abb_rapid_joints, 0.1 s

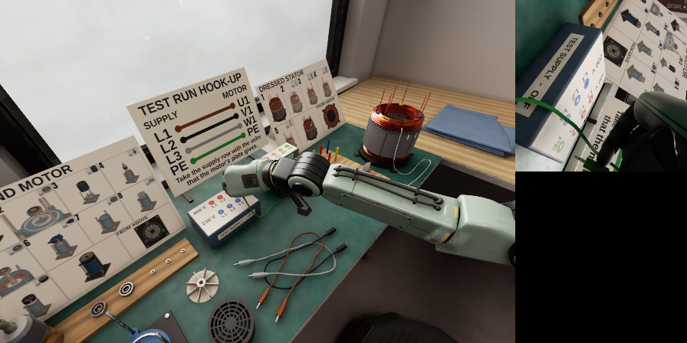R joints -21 6 90 -15 -32 -60, 696 160 923, 77 -44 -47, 45 89 -9, 0, tips 22 42 129, 25 66 131, 8 54 76, -13 52 67. Torso joints 751. Camera 272 431 1362, 60 -47 -65, -66 -75 -7
MoveAbsJ [-20.5,5.5,89.8,-14.9,-31.8,-60.0], vmax, fine, tool0;
g_MoveTo 0.0;
Set_thumb [22.2,42.1,128.6];
Set_index [24.6,65.9,131.2];
Set_middle [8.2,53.9,76.1];
Set_ring [-13.3,51.7,67.5];
Set_torso [750.7];

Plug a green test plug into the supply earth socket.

MoveAbsJ [-22.8,6.2,86.1,-30.7,-27.9,-44.1], vmax, fine, tool0;
g_MoveTo 0.4;
Set_thumb [22.3,47.5,126.2];
Set_index [25.6,60.5,127.7];
Set_middle [8.2,54.0,76.1];
Set_ring [-13.3,51.4,68.0];
